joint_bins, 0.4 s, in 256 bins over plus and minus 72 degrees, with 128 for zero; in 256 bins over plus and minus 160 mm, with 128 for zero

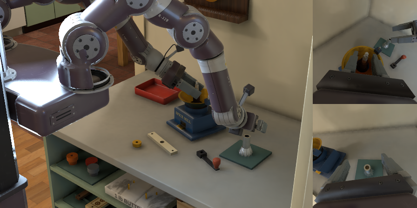R joints 36 49 65 49 -58 -45 -162, 535 -372 112, 81 15 -57, 18 -98 -1, 94. L joints -21 73 22 55 115 39 32, 585 -149 140, 37 -76 -54, -90 -43 -1, 41. Torso joints 821. Base. Camera -704 -1054 896, 68 57 -46, 64 -77 -2

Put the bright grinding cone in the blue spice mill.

128 128 128 128 128 128 128 255 128 131 127 125 128 128 128 111 128 128 128 128
